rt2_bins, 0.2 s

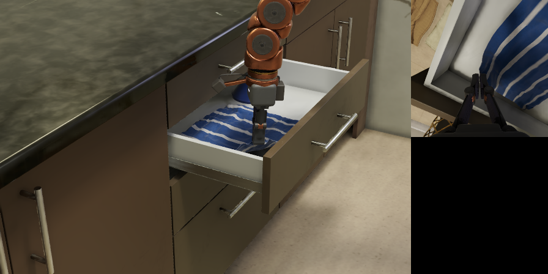R 129 654 69, -5 4 -100, 100 3 -5, 2. Camera -1191 815 779, 88 -3 -47, -4 -100 -2

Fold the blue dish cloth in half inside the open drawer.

0 146 127 144 136 139 103 255
